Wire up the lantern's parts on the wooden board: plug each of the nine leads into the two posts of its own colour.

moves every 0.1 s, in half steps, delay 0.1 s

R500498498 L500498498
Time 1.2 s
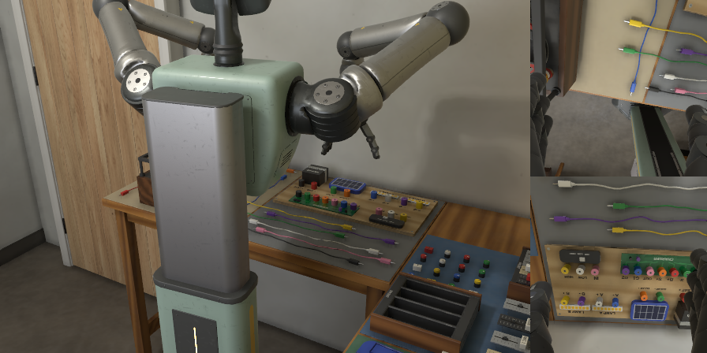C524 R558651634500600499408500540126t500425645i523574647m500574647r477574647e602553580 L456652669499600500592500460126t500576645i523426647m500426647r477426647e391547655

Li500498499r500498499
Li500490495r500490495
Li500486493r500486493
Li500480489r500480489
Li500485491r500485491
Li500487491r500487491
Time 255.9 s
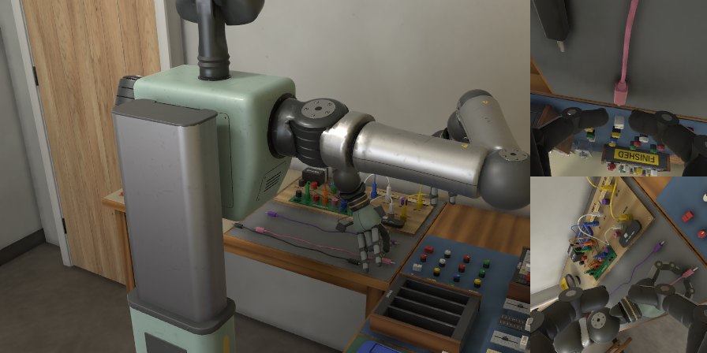C524 R600643583490571570520570432016t500482629i523603629m500516631r477598633e595596458 L577709583544584467549508587017t500518629i523404635m500484631r477397629e475629630

hold
hold
L498498500
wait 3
L496498499
L494502499
L490506500500498500500
L489508498
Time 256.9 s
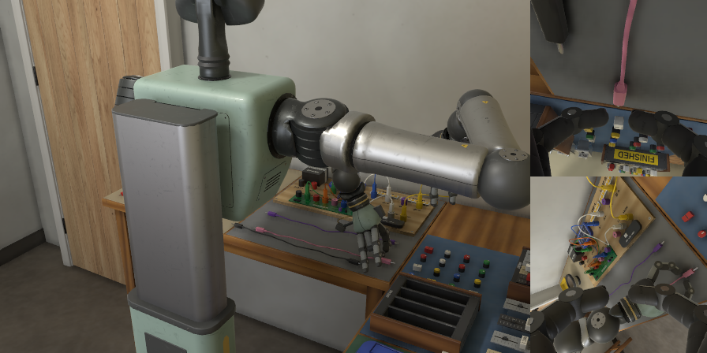C524 R600643583490571570520570432016t500482629i523603629m500516631r477598633e595596458 L576709584544584467549508587017t500518629i523404635m500484631r477397629e475630630

L494508499
L498510500
L498510500
L498510498
L498510498
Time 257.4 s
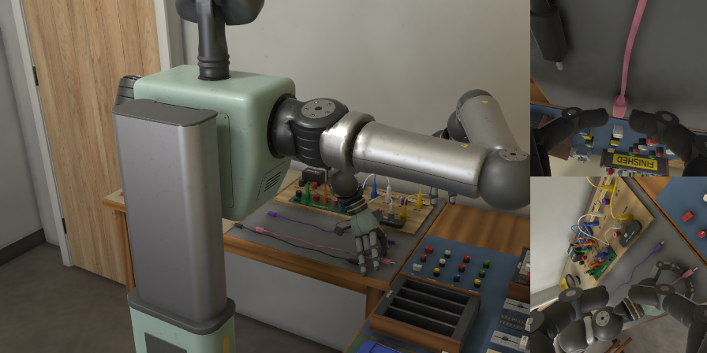C524 R600643583490571570520570432016t500482629i523603629m500516631r477598633e595596458 L575712584544584468549508587017t500518629i523404635m500484631r477397629e474631629

L498510498
L496508499
L496508499
L498508500
L496498499
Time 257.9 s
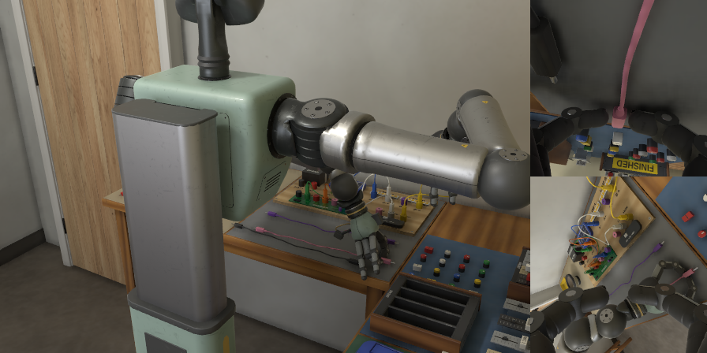C524 R600643583490571570520570432016t500482629i523603629m500516631r477598633e595596458 L576714584544584468549508587016t500517628i523404635m500484631r477397629e474632628

L496496499
hold
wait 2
Lt500501501
L498498498
L502498498
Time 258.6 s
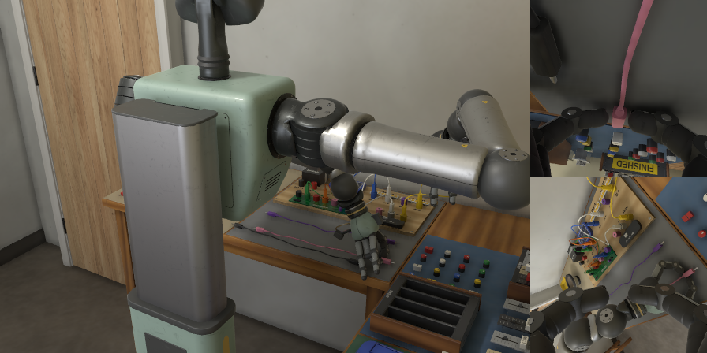C524 R600643583490571570520570432016t500482629i523603629m500516631r477598633e595596458 L575714584544584468549508587016t500517629i523404635m500484631r477397629e474632628

L501498496
hold
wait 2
L498500500t500497500i500493494m500503500
L498502500t500495500m500505500
Lm500505500
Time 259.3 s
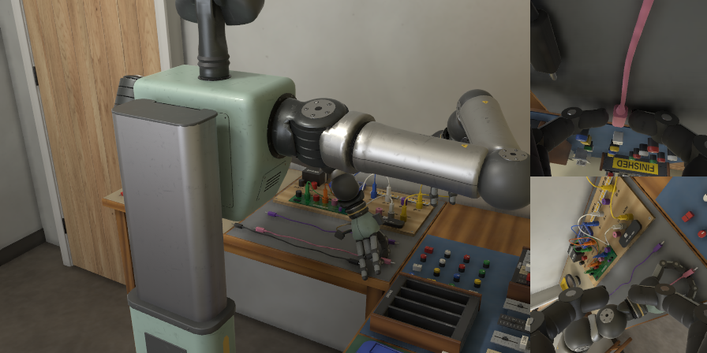C524 R600643583490571570520570432016t500482629i523603629m500516631r477598633e595596458 L576714583544584468549508587014t500517629i523402633m500485631r477397629e475632628

Lt500496500m500505500
Lt500499500m500500499
Lt500496497i500500499m500509495r500502502
Lt500491494i500503502m500517489r500505505
Lt500487491i500506505m500523484r500506505
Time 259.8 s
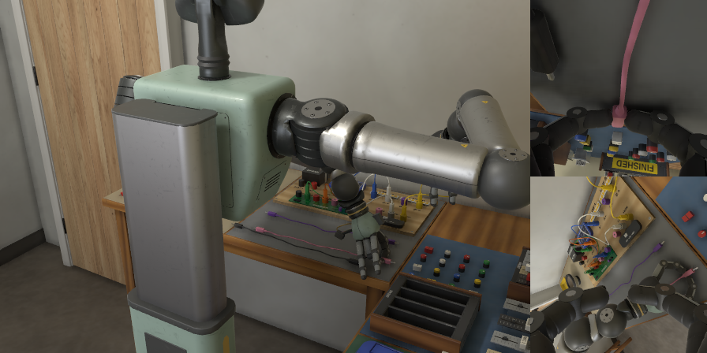C524 R600643583490571570520570432016t500482629i523603629m500516631r477598633e595596458 L576714583544584468549508587007t500514628i523400632m500489630r477398630e475632628

Li500506504m500521485r500507505
Lt500486492i500504503m500522485r500506505
L498496498i500503502r500507505
L498480500t500486491i500503502r500507504
L498458502502502498500m500523484r500507504
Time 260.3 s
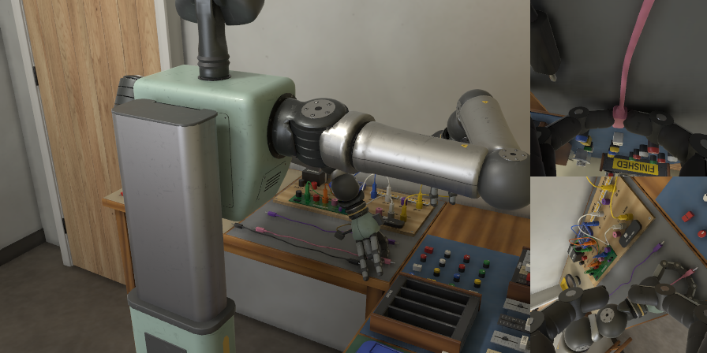C524 R600643583490571570520570432016t500482629i523603629m500516631r477598633e595596458 L576714583544584468549508587006t500513628i523409639m500489630r477408638e475632628

L498436509515512495500t500489493i500501500m500519488r500507504
L495422515529526493500t500493496i500500499m500513493r500507504
L493428530541540490500t500494497m500511494r500507504
L490444545549548491500r500506503
L488460555551554491500i500495497
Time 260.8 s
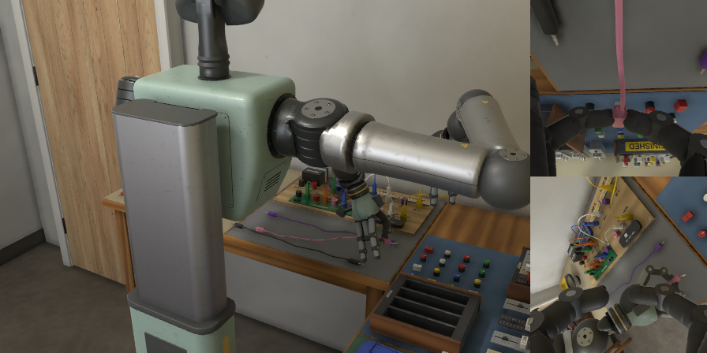C524 R600643583490571570520570432016t500482629i523603629m500516631r477598633e595596458 L575698589543588479567485573006t500513629i523417644m500489630r477419644e477616635

L488472559549558491500t500493495m500513492r500503501
L486480559546560494500t500491494m500516490
L486480559546560494500t500490493m500518488
L486482557545560492500t500488493m500520487
L488482555543560490500t500487492m500522485
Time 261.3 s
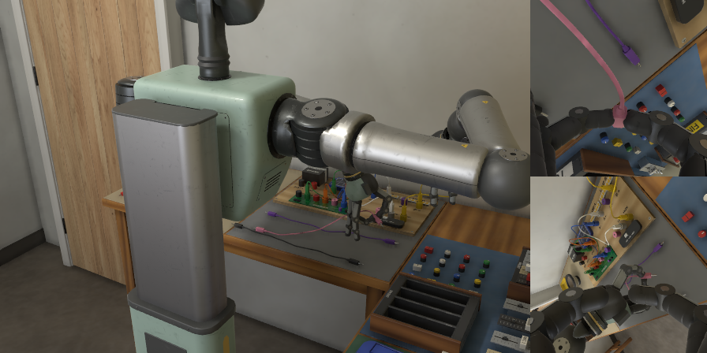C524 R600643583490571570520570432016t500482629i523603629m500516631r477598633e595596458 L572691606543590495590458514006t500513628i523413641m500489630r477422645e476600639

L488482555545560490500t500486491m500523484
L486484557547558487500
L486484555548556485500e479456516
L486482557550554485500
L486482555554550482500t500485490m500524483
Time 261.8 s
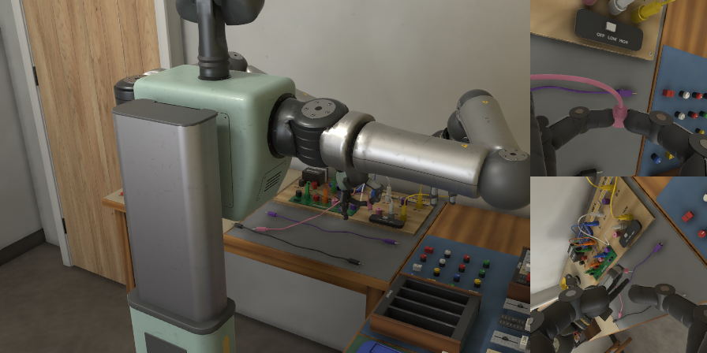C524 R600643583490571570520570432016t500482629i523603629m500516631r477598633e595595458 L570687622553584508574458447006t500513629i523413641m500490631r477422645e470587644

L486486557555546480500
L491488561559542479500e463500519
L499492563559538477500e460532524
L520508563553530480500e478552514
L542522563545520482500
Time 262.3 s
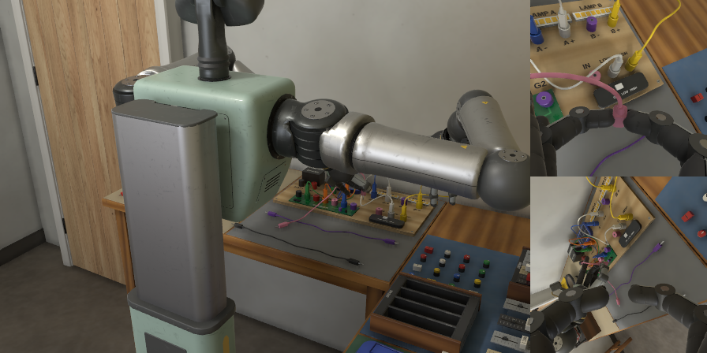C524 R600642583490571570520570432016t500482629i523603629m500516631r477598633e595596458 L569684639573564522539488409006t500513629i523413641m500490631r477422645e461590649

L562536548526510489500
L570538530509504496500
L556530518
L532518510
L513506504
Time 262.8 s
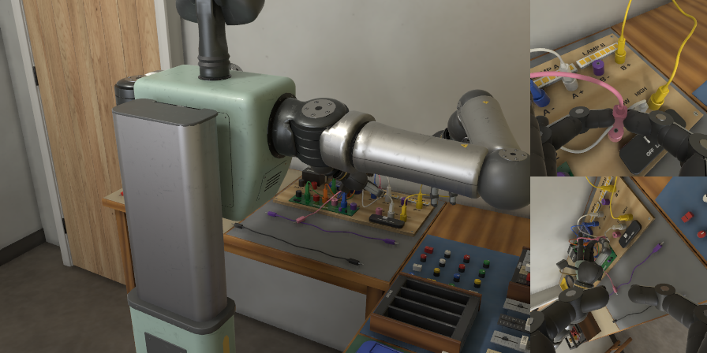C524 R601643582490571570520570432016t500482629i523603629m500516631r477598633e595596458 L585692649579555527531501405006t500513629i523413641m500490631r477422645e471601643

L502500500
hold
hold
hold
hold
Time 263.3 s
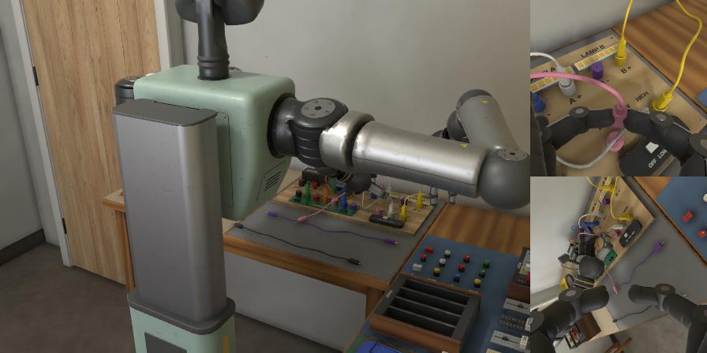C524 R600643583490571570520570432016t500482629i523603629m500516631r477598633e595596458 L586693650579555527531501405006t500513629i523413641m500490631r477422645e472601642

hold
hold
hold
hold
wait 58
L487510494502500500500
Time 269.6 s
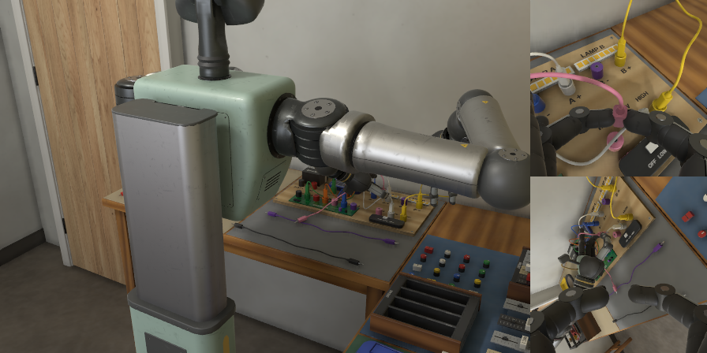C524 R600643583490571570520570432016t500482629i523603629m500516631r477598633e595596458 L586693650579555527531501405006t500513629i523413641m500490631r477422645e472601642

L478524490506500499500t500481487m500529477
L482526491504502499500t500480486m500530475
L491520498
L498522500500500500500t500480485m500531474
L498528498
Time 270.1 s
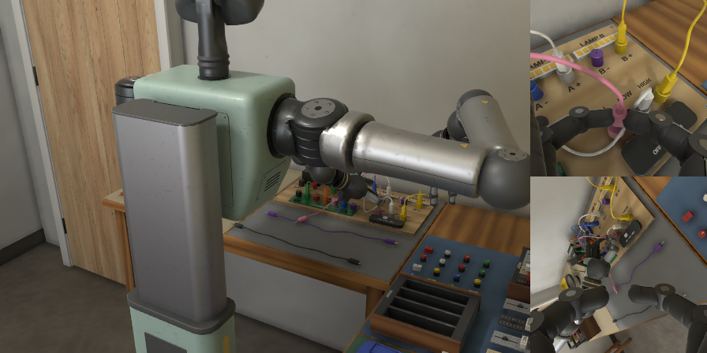C524 R600643583490571570520570432016t500482629i523603629m500516631r477598633e595596458 L584700648579555527531503405006t500513629i523413641m500489631r477422645e472606641

L498518498
hold
hold
hold
hold
L496508499
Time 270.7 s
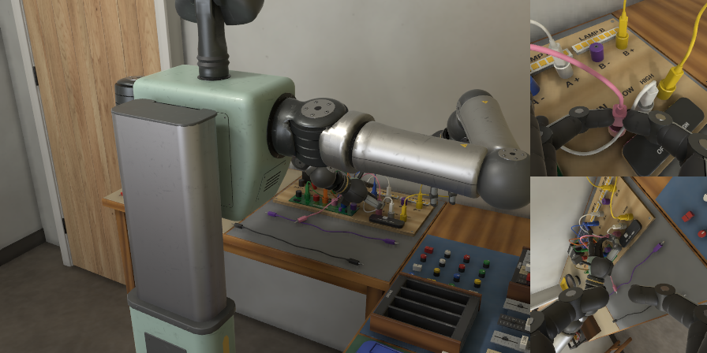C524 R600643583490571570520570432016t500482629i523603629m500516631r477598633e595596458 L584702649579554528531503405006t500513629i523413641m500489631r477422645e472607641

L496512499
hold
hold
hold
hold
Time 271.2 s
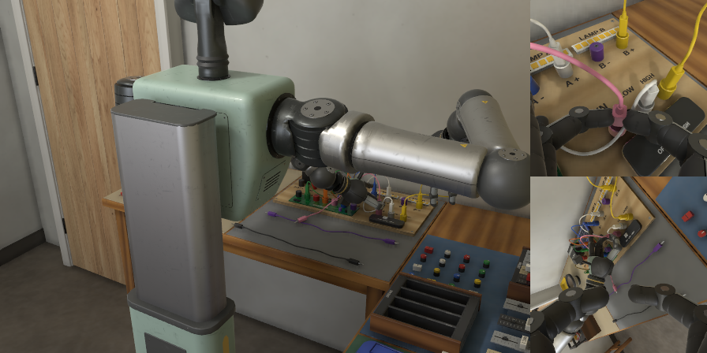C524 R600643582490571570520570432016t500482629i523603629m500516631r477598633e595596458 L584702649579554528531503405006t500513629i523413641m500489631r477422645e472608641

L498504500i500498499
L500498500t500485490i500496497m500525482r500493497
L502496502t500495496i500489492m500510493r500484491
L504496501t500502500i500491493m500498499
Lt500503500i500492494m500496499r500487491
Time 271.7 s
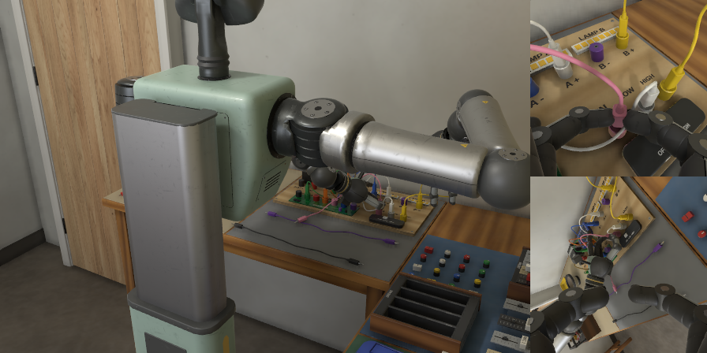C524 R600643583490571570520570432016t500482629i523603629m500516631r477598633e595596458 L584702649579555527531503405007t500514628i523405635m500489630r477410639e472607641

Lt500503501i500493494m500495500r500488491
L500498500t500503501
Li500497497m500499500r500493495
Li500498498r500496496
Lt500497500m500503500r500498498
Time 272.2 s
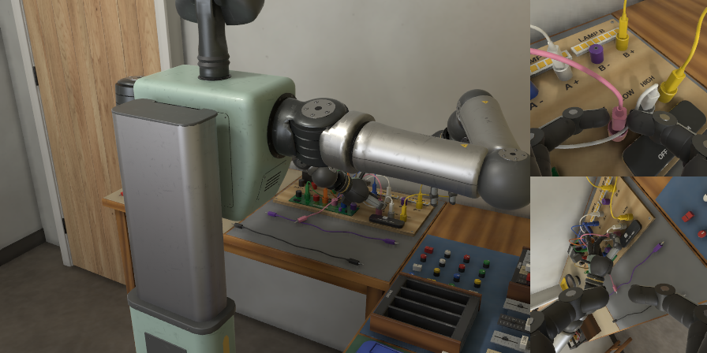C524 R600643583490571570520570432016t500482629i523603629m500516631r477598633e595596458 L585702649579555527531503405014t500516629i523400631m500485630r477398630e473608640

L498498498t500495500m500505500
L498500498
L496504499t500501500m500501500
L496508499t500494496i500499499m500510494r500502502
L494518499t500487491i500501501m500522485r500504504
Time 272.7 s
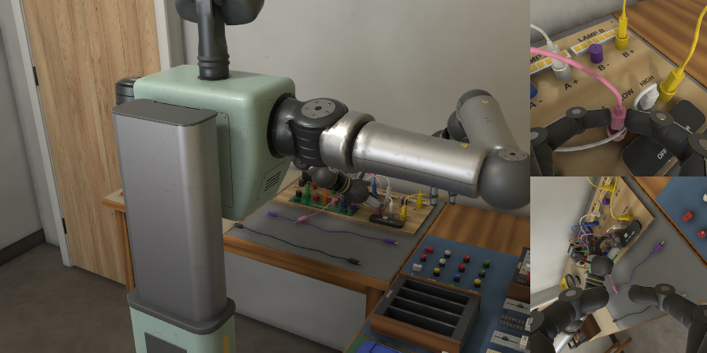C524 R600643582490571570520570432016t500482629i523603629m500516631r477598633e595596458 L585703649579555527531503405008t500514629i523400632m500488630r477398629e473608640

L493522497t500481486i500505504m500529476r500506505
L489528498i500506505m500528478r500506505
L491524498i500507505m500529478r500506505
L491520498i500506504r500507505
Li500505503r500507505
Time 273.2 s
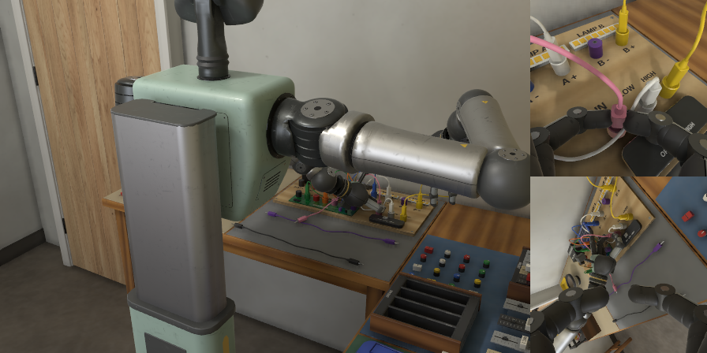C524 R600642582491571570520570432016t500482629i523603629m500516631r477598633e595595458 L585705649580554528531503405007t500512627i523409638m500488629r477407637e473610639

Lt500482488i500506504
Li500507504r500506503
hold
Lr500504502
Li500503501r500506503
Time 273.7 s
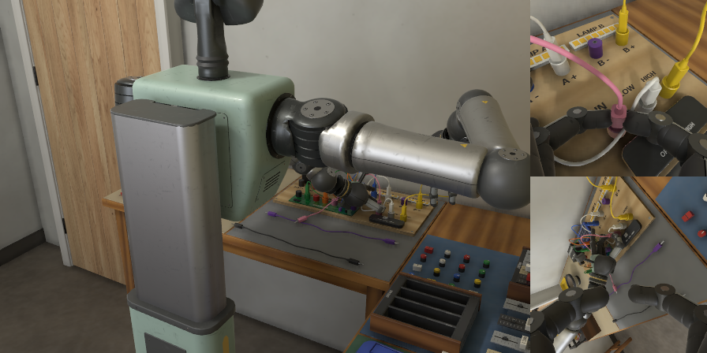C524 R600643582490571570520570432016t500482629i523603629m500516631r477598633e595596459 L585705649580554528531503405007t500512627i523417643m500488629r477415642e473610639

Li500503501r500506503
L494510499t500486491i500498499m500525483r500501500
L496500501t500495497i500488493m500512494r500488493
L498496500t500503501i500483489m500499500r500483489
Lt500505501i500484488m500496501r500482488
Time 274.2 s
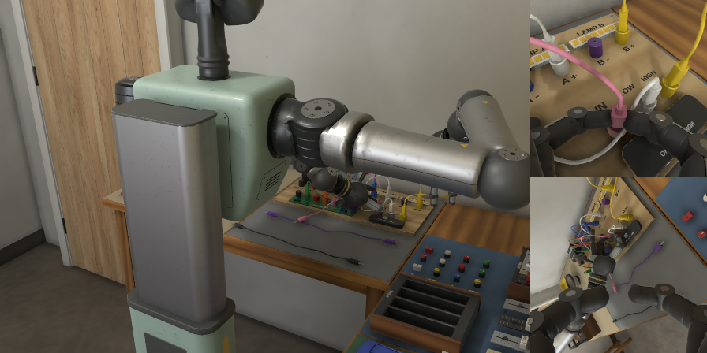C524 R600643583490571570520570431016t500482629i523603629m500516631r477598633e595596458 L585704649579555527531503405007t500513628i523409638m500488630r477410638e473609640

L486492492t500506501i500488491m500495501
L472482479t500505501m500495501r500493494
L461470452500498500500t500503501m500498500
L453460423496498503500t500500501
R487504506496500501500 L453436421489494506500m500501500r500496496
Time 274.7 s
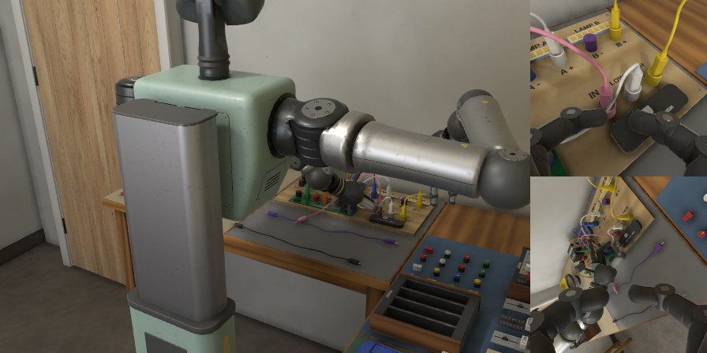C524 R600643583490571570520570432016t500482629i523603629m500516631r477598633e595596458 L577699639578556527532502405018t500519629i523397629m500483630r477401633e469603643

R475514517490498500500 L454414437479488510500t500499500
R454528537478498502500 L440414472474484513500
R437540554468498502500 L420424505474482513500r500494494
R424548565462496503500 L403438524472478513500r500489489
R416548562462494503500 L383446527470472516500r500479482
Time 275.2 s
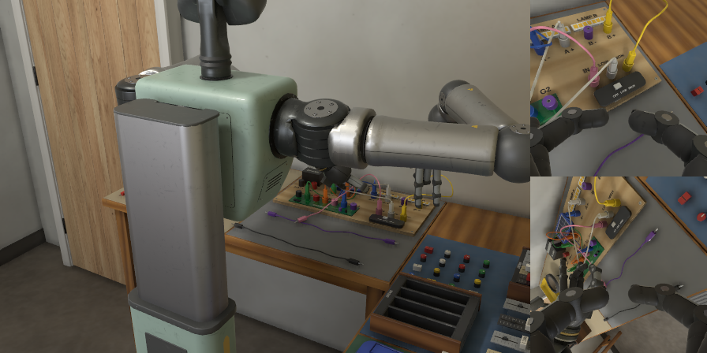C524 R589652594487584552520554418016t500482629i523603629m500516631r477598633e608588482 L564678634571567521541485410017t500518629i523397629m500484631r477425648e453588652

R409546559464494503500e528464678 L364450525471466518500r500466473
R405544556466496502500e510468677 L346454516472460523500r500450465
R508466464515502495500e492516436 L482486477502500502500r500436457 B500500501
Lr500436453
Lr500439453
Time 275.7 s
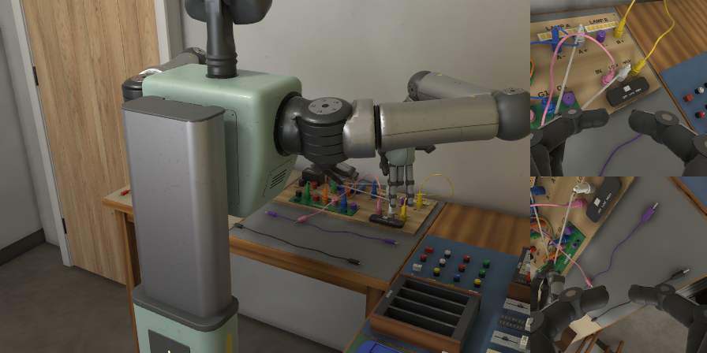C524 R582656599486589543521545413016t500482629i523603629m500516631r477598633e611586494 L560675640576563514539473412016t500518629i523397629m500484631r477435652e441590656

Lr500444454
Lr500445454
L491492506499500496500r500446454
L493484497r500446453
Lr500452455
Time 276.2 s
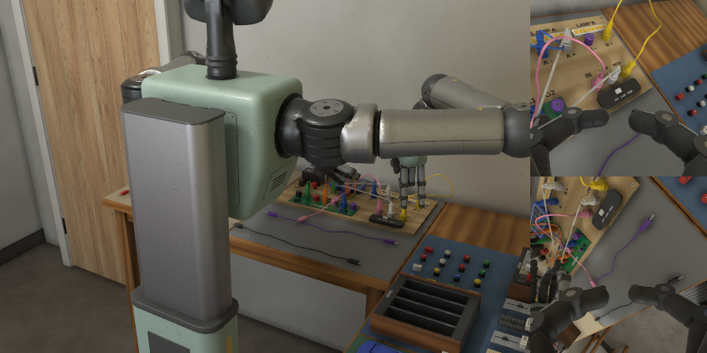C524 R583656598486588545521547414016t500482629i523603629m500516631r477598633e610586493 L562674639582557508530470409016t500518629i523397629m500484631r477419644e438593656

L483496497r500457457
L482510503r500457456
L477508508
L473504509r500462458
L475504507r500463460
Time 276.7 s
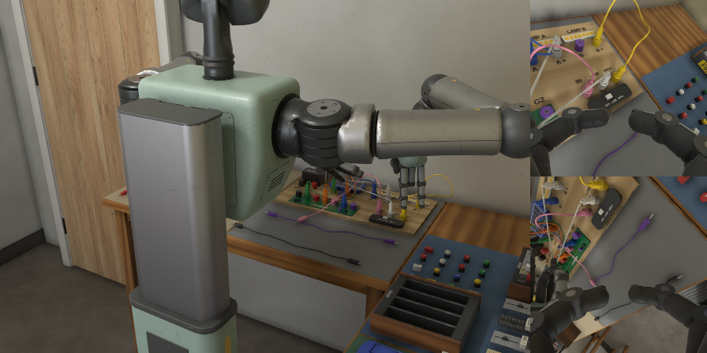C524 R584656597486588545521547414016t500482629i523603629m500516631r477598633e610586492 L564673638581558508531469410016t500518629i523397629m500484631r477412640e440593656

L477504506r500463459
L479504506r500463457
L479504508r500462455
L479504508505486515500
L477504508r500464455
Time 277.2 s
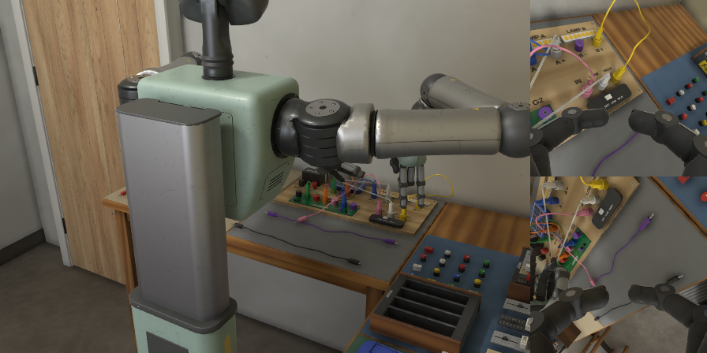C524 R584656597486588545521547414016t500482629i523603629m500516631r477598633e610586492 L565674637581558508531469410016t500518629i523397629m500484631r477407637e442593656

L479504508r500465455
L496506509r500465454
L510508508
L520504509r500468456
L522500508
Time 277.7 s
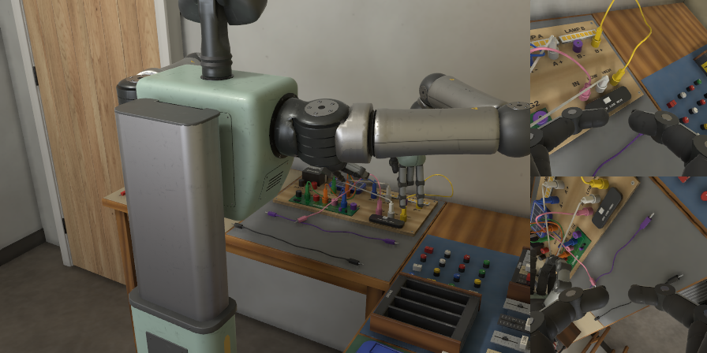C524 R583655597486588545521547414016t500482629i523603629m500516631r477598633e610586493 L570675637580560509533470411016t500518629i523397629m500484631r477395626e448594654

L518496509r500477464
L512494510r500481469
Lr500484473
Lr500485476
Lr500486479
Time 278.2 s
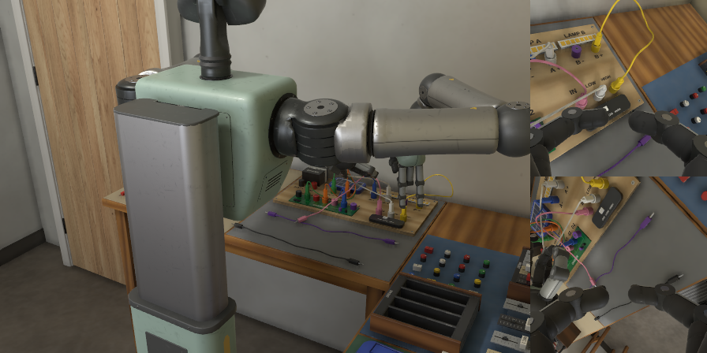C524 R583655597486588545521547414016t500482629i523603629m500516631r477598633e610586493 L574674638578562512536471411016t500518629i523397629m500484631r477388620e453593653

Lr500488481
Lr500488482
Lr500488484
Lr500491487
L505500503r500492489
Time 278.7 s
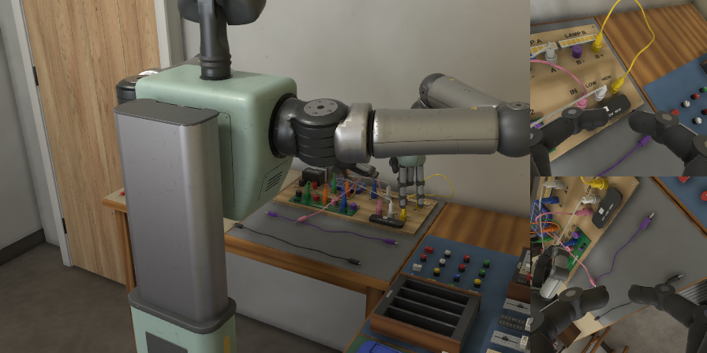C524 R584655597486588545521547414016t500482629i523603629m500516631r477598633e610587492 L574674638577562513537472411016t500518629i523397629m500484631r477390622e453593653

L530502499r500492489
L552502497r500495493
L566498496r500500499
L553498499r500506507
L524498500r500507508
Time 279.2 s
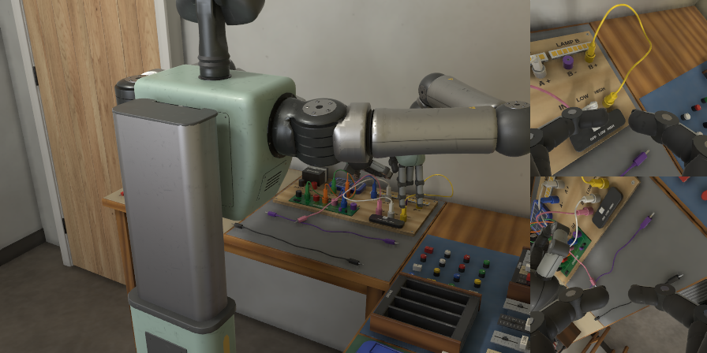C524 R584655597486588545521547414016t500482629i523603629m500516631r477598633e610587492 L587675637576563514538474411016t500518629i523397629m500484631r477390622e465595647

Lr500506506
Lr500505505
R496496501 Lr500503503
hold
hold
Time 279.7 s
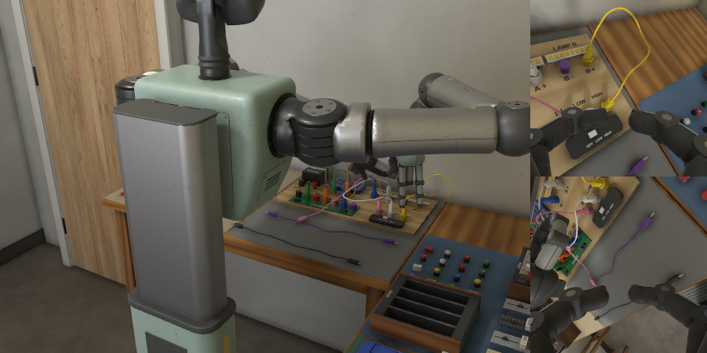C524 R583655597486588545521547414016t500482629i523603629m500516631r477598633e610586493 L588675638576563515538474411016t500518629i523397629m500484631r477397629e466595647

hold
L498498498
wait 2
L497478496
L497454492
L491424481498498500500
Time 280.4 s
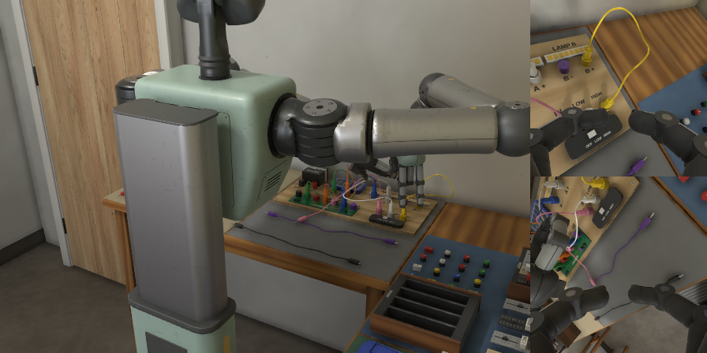C524 R584655597486588545521547414016t500482629i523603629m500516631r477598633e610586492 L588672637576563515538474411016t500518629i523397629m500484631r477397629e466592647

L475406472497496505500
L440414484492492510500
L407438501487486517500
L389456518483480519500
L387464525481478518500
